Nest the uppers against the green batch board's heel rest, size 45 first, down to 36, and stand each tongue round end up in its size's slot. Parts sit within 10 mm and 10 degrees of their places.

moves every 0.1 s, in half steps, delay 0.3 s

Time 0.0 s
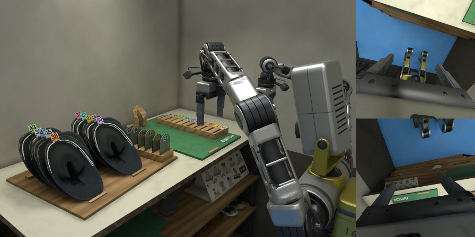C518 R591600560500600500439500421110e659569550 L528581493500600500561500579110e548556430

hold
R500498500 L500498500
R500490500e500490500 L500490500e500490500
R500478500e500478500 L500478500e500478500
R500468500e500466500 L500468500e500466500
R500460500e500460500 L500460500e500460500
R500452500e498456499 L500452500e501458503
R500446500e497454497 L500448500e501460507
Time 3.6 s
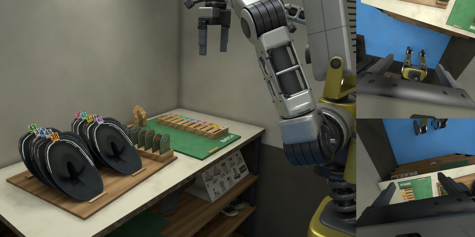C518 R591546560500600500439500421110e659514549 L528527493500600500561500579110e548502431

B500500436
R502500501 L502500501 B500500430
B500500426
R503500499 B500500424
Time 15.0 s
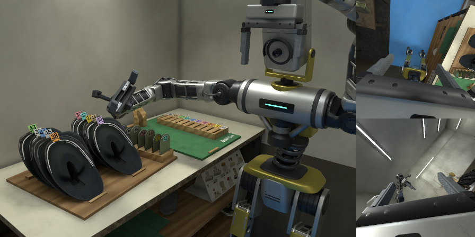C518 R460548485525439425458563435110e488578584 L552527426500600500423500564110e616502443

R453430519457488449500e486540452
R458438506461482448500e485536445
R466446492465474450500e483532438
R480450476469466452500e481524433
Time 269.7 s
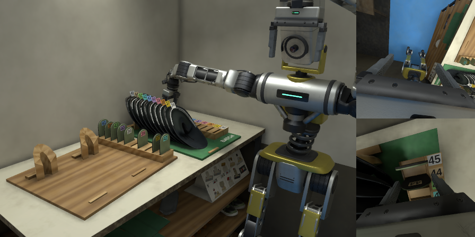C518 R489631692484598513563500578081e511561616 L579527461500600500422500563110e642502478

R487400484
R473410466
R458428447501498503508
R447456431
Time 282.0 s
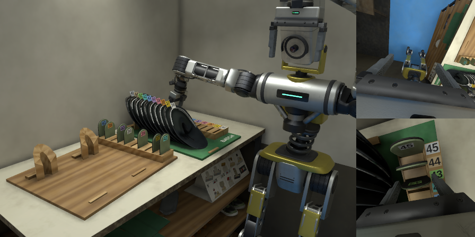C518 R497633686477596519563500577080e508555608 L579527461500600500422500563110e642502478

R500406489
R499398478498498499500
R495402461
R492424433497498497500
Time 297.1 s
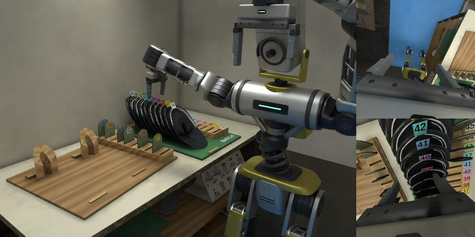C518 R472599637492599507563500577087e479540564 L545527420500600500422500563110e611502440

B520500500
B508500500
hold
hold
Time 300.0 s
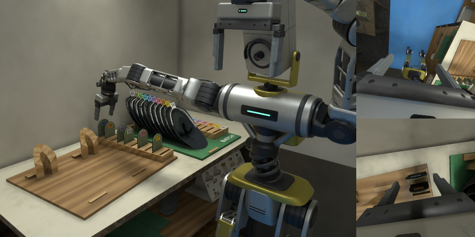C518 R409622621476596516555500584087e463557554 L534527406500600500422500563110e597502423

hold
hold
R502502501
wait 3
R497522503502498501500
R493544506
R492550508
R493542506
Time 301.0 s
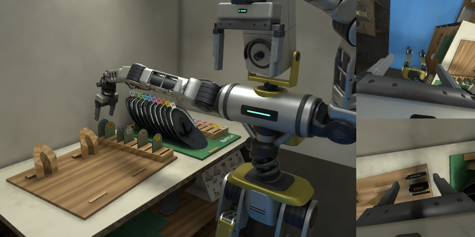C518 R410622621476596516555500584087e463557554 L534527406500600500422500563110e597502423

R495530502
R497518501
R497508501
hold
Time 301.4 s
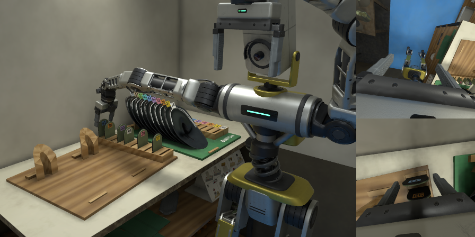C518 R408631623475596516554500584087e464562558 L534527406500600500422500563110e597502423

hold
R500500500500500500460
R500500500500500500460
R500500500500500500460
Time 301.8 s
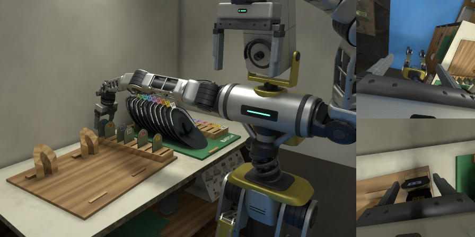C518 R408634623475596516554500584087e465564559 L534527406500600500422500563110e597502423

R500500500500500500490
R500496500500500500490
R501478498500500500490
R501454498
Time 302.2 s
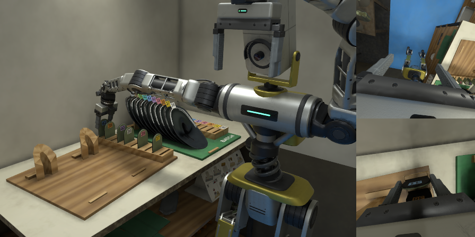C518 R408634623475596516554500584072e465564559 L534527406500600500422500563110e597502423

R501428498
R503412497
R507402494
R513398490
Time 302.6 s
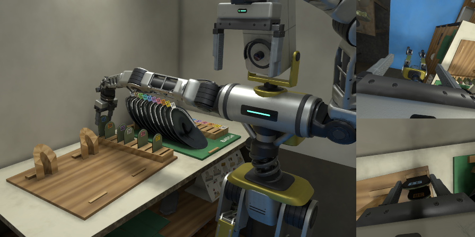C518 R408627623475596516554500584072e464561558 L534527406500600500422500563110e597502423

R517396486
R518396484
R518400484
R517406486
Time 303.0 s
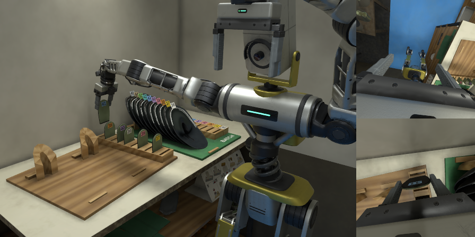C518 R409608621475595516554500584072e464552553 L534527406500600500422500563110e597502423

R514422489
R510442491
R506468496
hold
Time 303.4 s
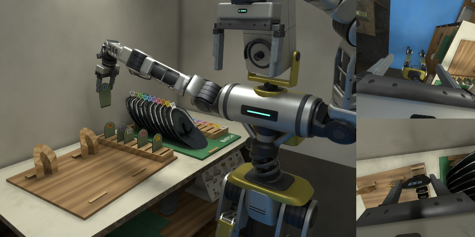C518 R413584618475595516554500584072e465542548 L534527406500600500422500563110e597502423

hold
R500502500
hold
hold
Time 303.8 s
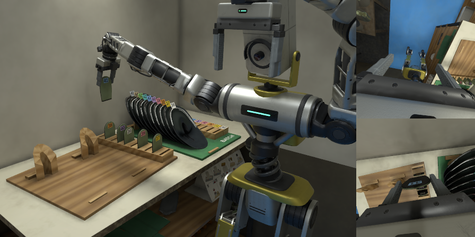C518 R415578617475596516554500584072e466539548 L534527406500600500422500563110e597502423

B508500500
B519500499
B526500498
B520500499
B509500497
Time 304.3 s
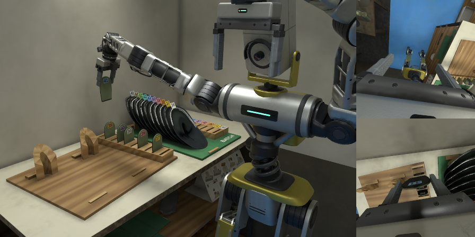C518 R414578617475596516554500584072e466539547 L534527406500600500422500563110e597502423

B500500488
B498500473
R501502503 L497500501 B499500459
B500500447
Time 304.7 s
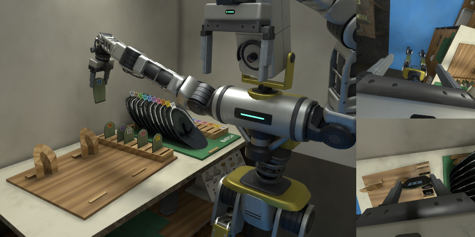C518 R409578610476596517555499584072e461539541 L527527398500600500423500563110e591502416

R501500503 L497500501 B500500437
B500500430
R503500503 B500500427
B500500428
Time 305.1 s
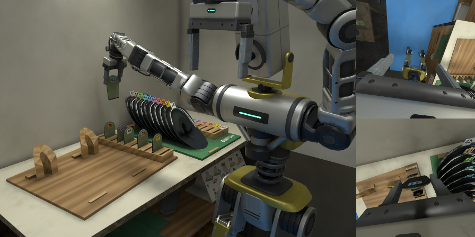C518 R425578629477596519564500577072e468539554 L518527405500600500430500572110e583502415

B500500431
B500500436
B500500445
R498500499 B500500457
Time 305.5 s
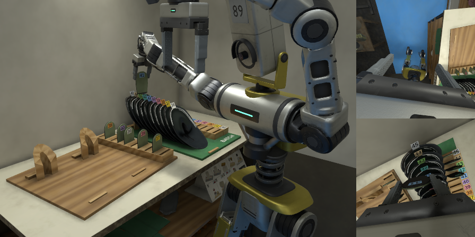C518 R458578658482596523579500562072e484539576 L501527420500600500447500585110e567502415

B500500471
R496500498 L501502498 B500500486
R494500498 L502500496
hold
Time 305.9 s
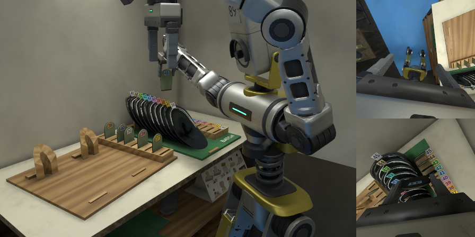C518 R488578675486596526588500548072e500539590 L491527433500600500462500593110e555502418

hold
hold
R512516497505494504500
R527536492509488508500
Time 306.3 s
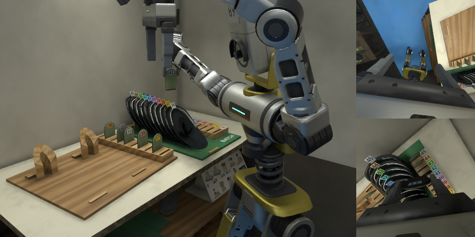C518 R492578677487596526589500546072e502539591 L490527434500600500464500593110e553502418

R539552486515484511500
R548564484518480514500
R554574480520476515500
R559578480520474515500
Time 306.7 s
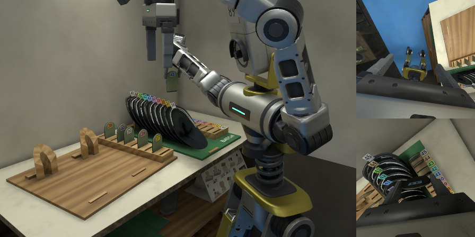C518 R495582676482594529587501549072e500537589 L490527435500600500464500593110e553502418

R559578480520474515500
R559580480520476515500e533510534
R552582481518478514500e517546542
R544582484517480512500e511562544
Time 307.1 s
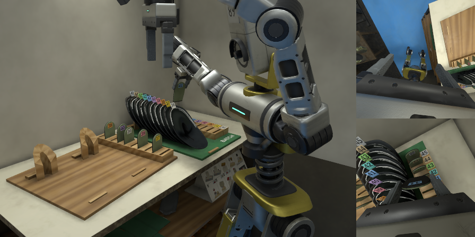C518 R504595673469587537579502562072e501532586 L490527435500600500464500593110e553502418

R528572490512486507500
R513558495
R503540497502498501500
R502526501
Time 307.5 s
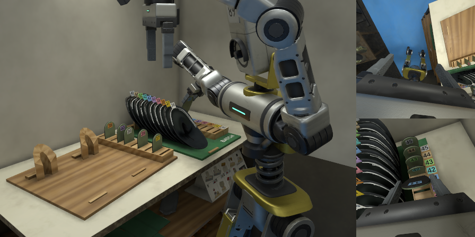C518 R517615669451577542566501575072e506539594 L490527435500600500464500593110e553502418

R500512500
hold
hold
hold
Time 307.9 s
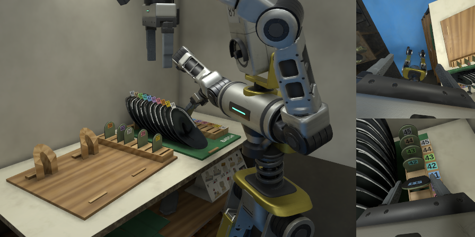C518 R519624668449575542563500577072e508544598 L490527435500600500464500593110e553502418

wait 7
R500502500501500503500
R501506498
R502508496e497512503
R502508496
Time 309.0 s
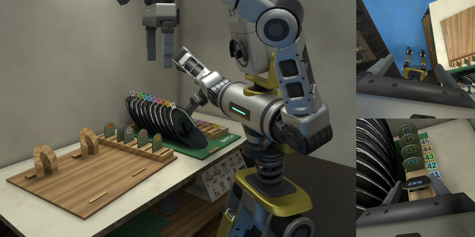C518 R519625668449575542563500577072e508545598 L490527435500600500464500593110e553502418

R506508496
R503506497499500497500
R497502501494500493500
R494502504491500490500
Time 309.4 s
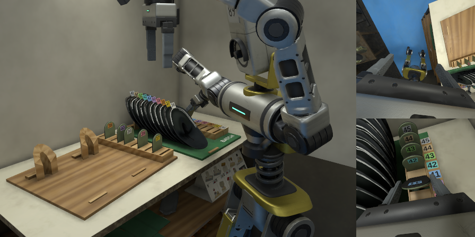C518 R519626667448574543563500577072e508546598 L490527435500600500464500593110e553502418

R494502504491500490500
R496502505491500490500
R495502507491500490500
R495502507491500490500
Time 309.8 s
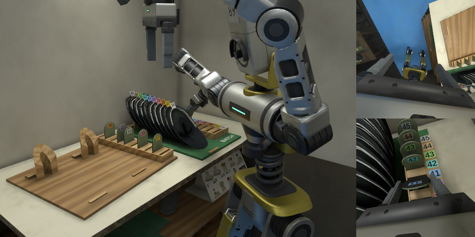C518 R519627667450576541563500577072e507546598 L490527434500600500464500593110e553502418

R493502506491500490500
R493502506491500490500
R494504504493500491500
R495504507493500491500
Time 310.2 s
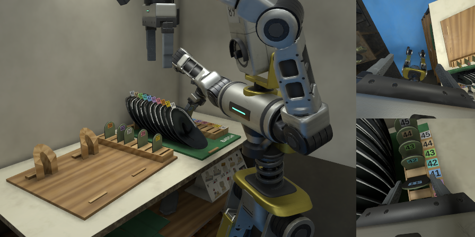C518 R517627669457583535563500578072e506546597 L490527434500600500464500593110e553502418

R494504504493500491500
R494504504493500491500
R496506505492500492500
R496508505492500492500
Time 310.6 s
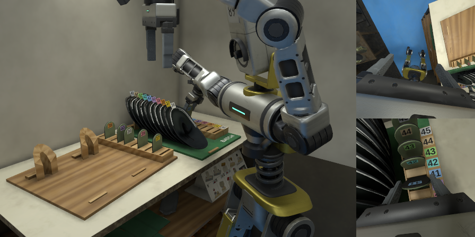C518 R516627670463588531563500577072e505547597 L490527434500600500464500593110e553502418

R493510506492500492500
R494510504494500493500
R497508503496500494500
R497508503495500496500
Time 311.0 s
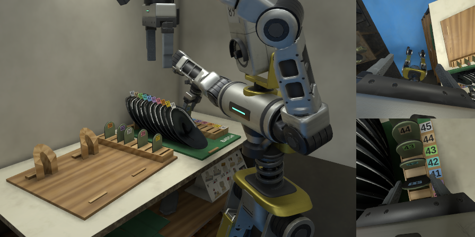C518 R515628671468591526563500577072e504549597 L490527434500600500464500593110e553502418

R496510505495500496500
R497510503498500495500
R497510503498500495500
R497510501497500497500
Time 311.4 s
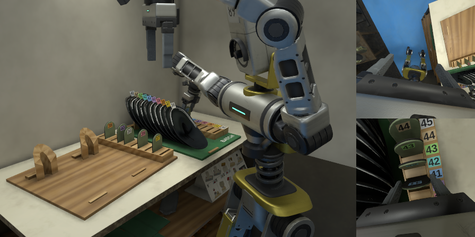C518 R514631672473594522563500577072e505551598 L490527434500600500464500593110e553502418

R497508501497500497500
R497504501
hold
hold
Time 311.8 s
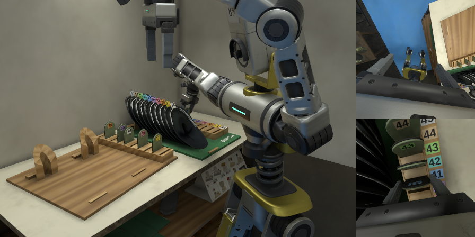C518 R513633672476595520563500577072e505552599 L490527434500600500464500593110e553502418

R500500500500500500510
R499500502500500500509
hold
R500484500
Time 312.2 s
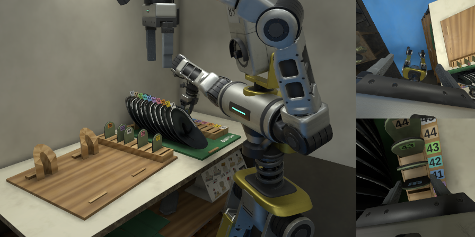C518 R513634672477595519563500577072e505553599 L490527435500600500464500593110e553502418

R501460498
R499434497
R497414497498500499500
R492402494
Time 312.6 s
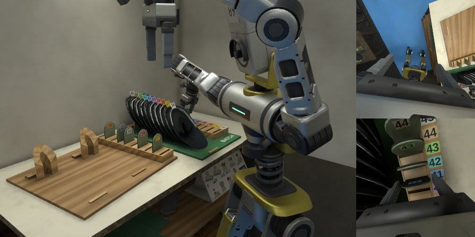C518 R513632673477595519563500577081e505552599 L490527435500600500464500593110e553502418

R485398489
R471408476498498499500
R454422460497498497506
R436450446497498497500
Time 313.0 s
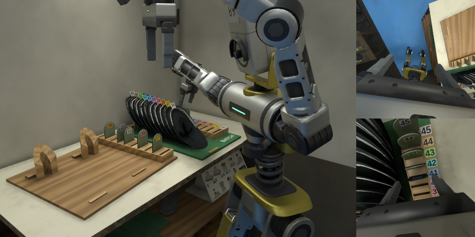C518 R512615672477596519563500577081e502547595 L490527435500600500464500593110e553502418

R424478434495496496500
R419496430495496496500
R417502429496496494500
R419504430496496494500
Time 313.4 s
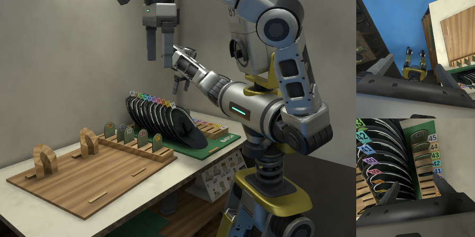C518 R503598664479596517562500578087e495539585 L490527435500600500464500593110e553502418

R419502430495496496500
R417502429495496496500
R417502429495496496500
R417502429495498496500
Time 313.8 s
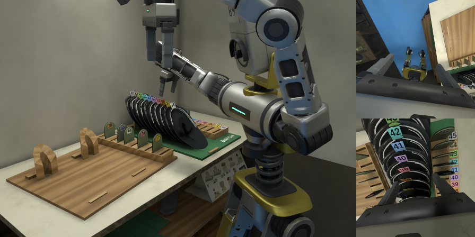C518 R485598649482597514560499580087e485536570 L490527435500600500464500593110e553502418

R419504430495498496500
R419510430495496496500
R421518431495496496500
R424532434497496497500
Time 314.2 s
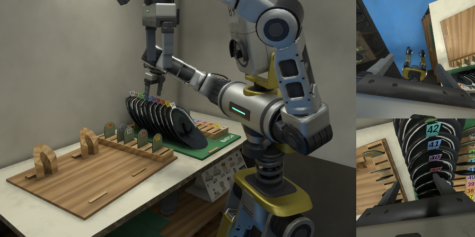C518 R468599633485598511558500581087e478538555 L490527435500600500464500593110e553502418

R429548438497496497500
R433560443497498497500
R438564447497498497500
R452560460
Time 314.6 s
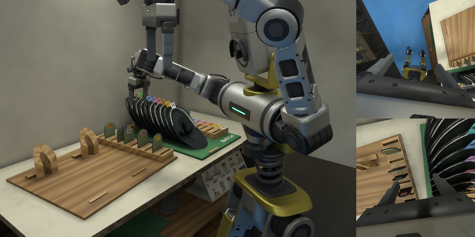C518 R451603618488599508556500583087e474542544 L490527434500600500464500593110e553502418

R468552473498498499500
R480538485
R490524493
R497514497
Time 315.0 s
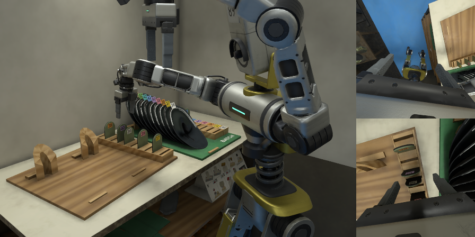C518 R438616607491599506555500584087e471550538 L490527435500600500464500593110e553502418

hold
hold
hold
hold
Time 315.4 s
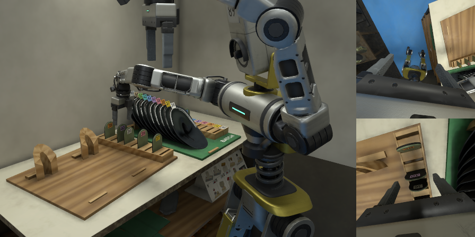C518 R435622605491599506554500584087e470554538 L490527435500600500464500593110e553502418

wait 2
R498522499
R497546501
R497554503
R497546503
R498532499
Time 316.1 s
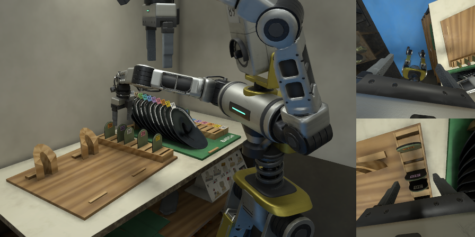C518 R435624605491599506554500584087e470555538 L490527434500600500464500593110e553502418

R500518500
R500508500
hold
hold
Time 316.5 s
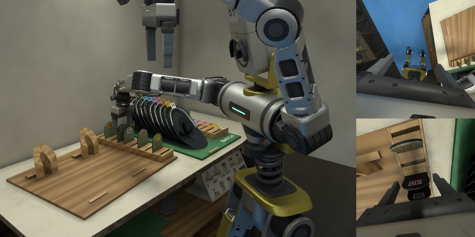C518 R434634605491599506554500584087e469560539 L490527435500600500464500593110e553502418

R500500500500500500460
R500500500500500500460
R500500500500500500460
R500500500501500498490
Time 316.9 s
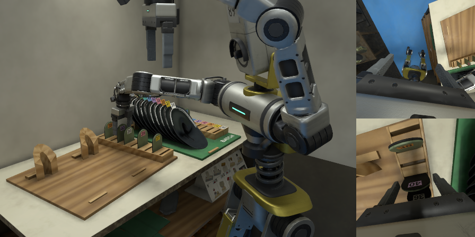C518 R434635605491599506554500584087e469561539 L490527435500600500464500593110e553502418

R500496500501500498490
R500476500500500500490
R500450500
R506422502
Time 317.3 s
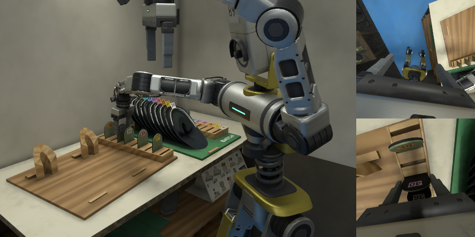C518 R434635605491599506554500584071e469561539 L490527435500600500464500593110e553502418

R514406508
R530402517501500503500
R546406529504502506500
R557410536504502506500
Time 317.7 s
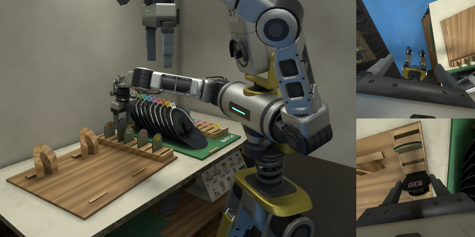C518 R435625605491599506554500584071e470555538 L490527435500600500464500593110e553502418

R562414538504502506500
R562416538506502507500
R564418539507502505500
R569424541506502507500
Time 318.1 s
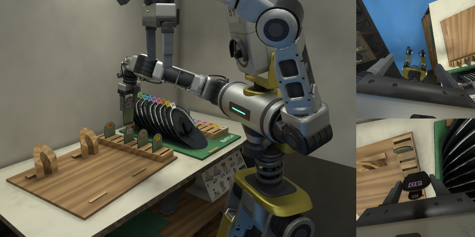C518 R444604611487599508555500583071e473543538 L490527434500600500464500593110e553502418

R576436546506504507500
R584460552507504509500
R592484555507502509500
R595498557507504509500
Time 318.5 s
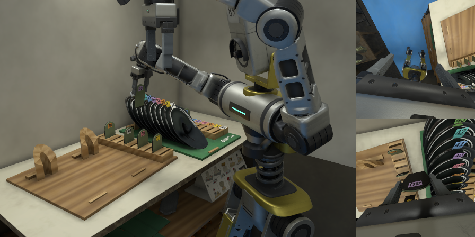C518 R456588618483598512556500583071e478533541 L490527434500600500464500593110e553502418

R594500559509504510500
R594502559509504510500
R597502558509504508500
R597502558509504508500
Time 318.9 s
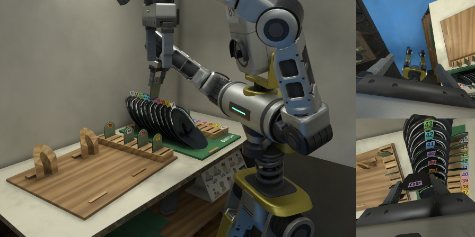C518 R474581629476596517558500582071e484526550 L490527434500600500464500593110e553502418

R595504557509502510500
R593514556507502509500
R590526554507504509500
R578550547508504508500
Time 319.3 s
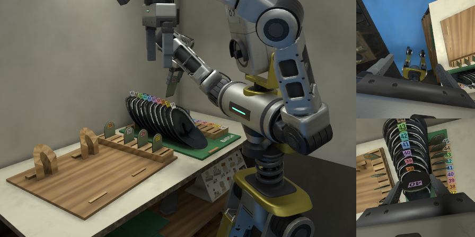C518 R498581644469592524561500580071e492521563 L490527435500600500464500593110e553502418

R564574539506502507500e528536567
R546594529505502504500e507560564
R536602522505502504500e501566557
R524606515e507560549
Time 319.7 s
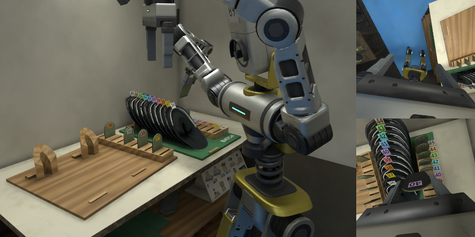C518 R517587655463588529562500578071e504521578 L490527435500600500464500593110e553502418

R518604510e505562544
R511588505502502501500e503552532
R507566503
R504544502
